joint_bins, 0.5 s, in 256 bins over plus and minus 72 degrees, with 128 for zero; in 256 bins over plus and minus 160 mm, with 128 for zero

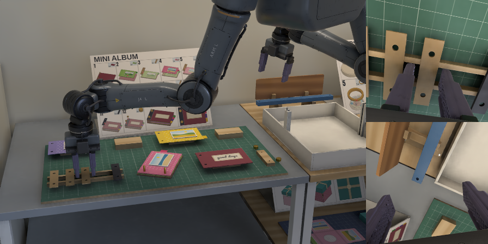R joints -31 -3 4 142 2 -101 -97, 278 -262 193, 18 0 -98, -98 0 -18, 94. L joints 13 5 28 75 59 -88 59, 397 500 34, 0 0 -100, -54 -84 0, 35. Torso joints 662. Base. Camera -705 1205 702, 65 -66 -37, -71 -70 -1

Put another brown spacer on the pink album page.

128 128 128 128 128 128 128 255 128 128 129 128 128 129 128 46 128 128 128 128
